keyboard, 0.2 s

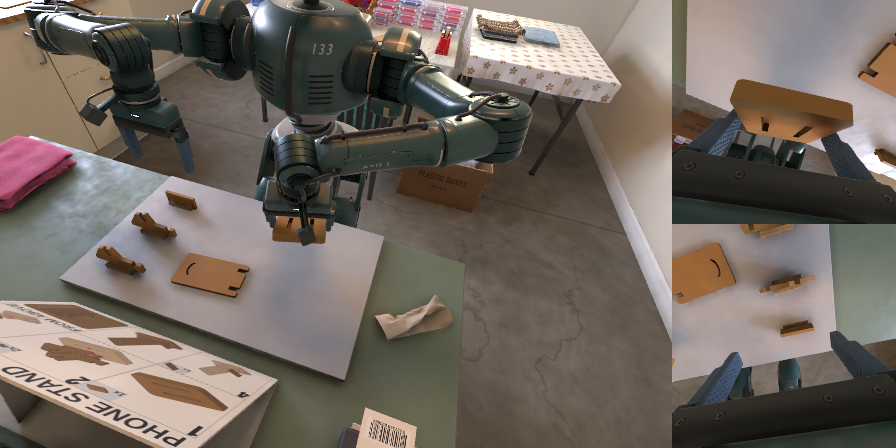R -317 418 548, 0 100 0, -96 0 29, 110. L -30 476 446, 1 95 32, -100 1 1, 99. Base. Camera 1418, 6 73 68, 100 -9 0

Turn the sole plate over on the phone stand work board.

L> d4 f19 w8 i12 e4 x10
